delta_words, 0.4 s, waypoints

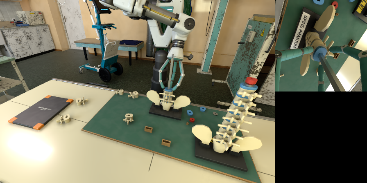R 167 354 627, -16 93 -33, -39 -37 -84, 47, tips 0 -28 200, 25 15 200, -28 17 200. Base. Camera 1253, 0 52 86, 100 1 0

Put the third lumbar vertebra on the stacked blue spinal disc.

R left 2 near 1 close 1t500500500i501500500m502498500 B500500500
